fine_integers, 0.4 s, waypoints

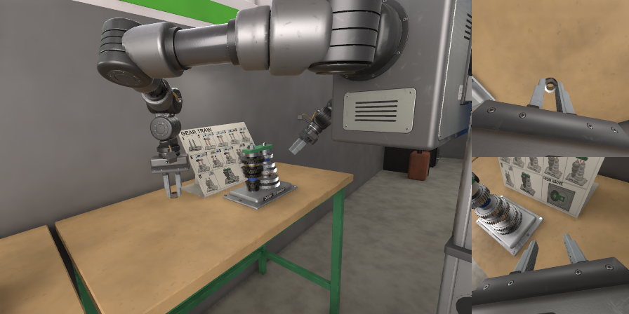R 568 -225 133, 43 56 -71, 80 -60 1, 51. L 549 377 95, 1 0 -100, 50 87 0, 21. Base. Camera -150 630 358, 79 -57 -22, -60 -80 -6
56829,-22469,13291,-23462,-11770,-9776,5079,54876,37705,9543,8069,30289,3,2101,0,0,0

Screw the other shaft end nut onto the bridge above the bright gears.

56855,-22551,13316,-23461,-11761,-9780,5079,54146,23914,19290,8506,30219,34,4,12,8,3
